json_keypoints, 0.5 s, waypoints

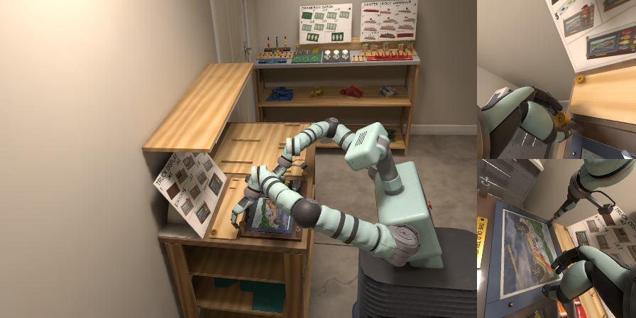R 570 -121 66, 1 1 -100, 77 64 1, 30, tips 13 20 103, 20 63 105, 5 62 105. L 677 91 68, 0 0 -100, -64 -77 0, 30, tips 13 -18 104, 20 -61 105, 6 -61 105. Base. Camera 347 1222 1085, 23 -82 -53, -97 -21 -10
{"right": {"points": [568.4, -121.6, 186.2, 550.3, -137.0, 66.0, 588.9, -104.9, 66.5], "thumb": [12.7, 20.0, 103.4], "index": [19.6, 63.3, 105.0], "middle": [5.3, 62.3, 104.8]}, "left": {"points": [676.5, 91.0, 188.4, 660.8, 71.9, 68.3, 692.9, 110.2, 68.4], "thumb": [12.6, -18.4, 104.1], "index": [19.6, -60.8, 104.9], "middle": [5.5, -61.1, 104.8]}, "base": [0.0, 0.0, 0.000]}

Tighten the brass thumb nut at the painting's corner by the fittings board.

{"right": {"points": [569.9, -121.7, 175.6, 549.3, -139.7, 55.7, 590.4, -105.3, 55.5], "thumb": [12.3, 16.8, 104.1], "index": [19.8, 62.1, 104.8], "middle": [5.5, 62.0, 105.2]}, "left": {"points": [676.2, 93.6, 185.4, 663.3, 79.8, 65.4, 689.7, 107.6, 65.5], "thumb": [12.7, -24.0, 104.1], "index": [19.6, -53.7, 104.9], "middle": [5.5, -53.9, 104.8]}}
